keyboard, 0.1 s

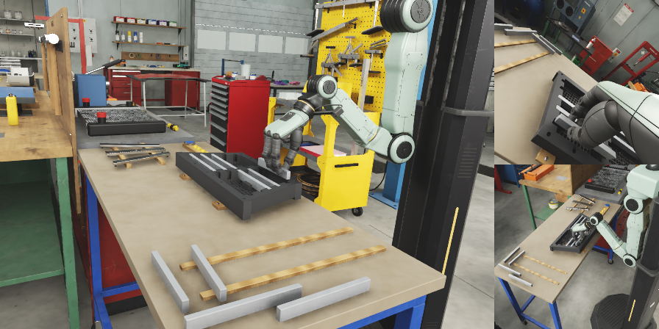R 112 304 1055, -5 100 -2, -88 -5 -48, 7, tips 20 41 148, 31 67 150, 8 67 150, -14 51 67. Base. Camera 398, 1 28 96, 100 -5 0

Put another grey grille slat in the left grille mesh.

> k1 x7
